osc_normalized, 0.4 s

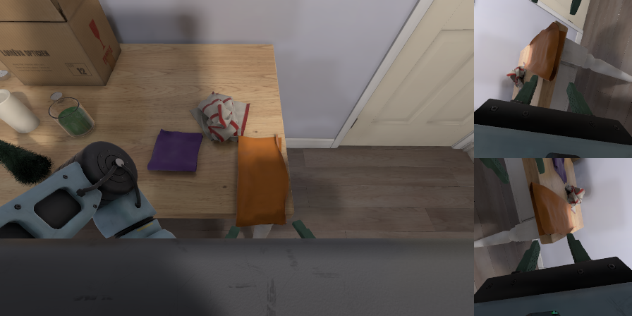R 288 -134 804, 86 35 -37, 39 0 92, 54. L 281 6 778, 85 -35 -38, -41 -1 -91, 58. Base. Head 0 58. Camera 163 0 1337, 53 0 -85, 0 -100 0

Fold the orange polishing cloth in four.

[-0.050, 0.125, -0.199, 0.009, -0.158, -0.004, -0.12, 0.010, 0.016, -0.049, 0.009, -0.223, 0.004, -0.12, 0.000, 0.000, 0.000, 0.000, 0.000]
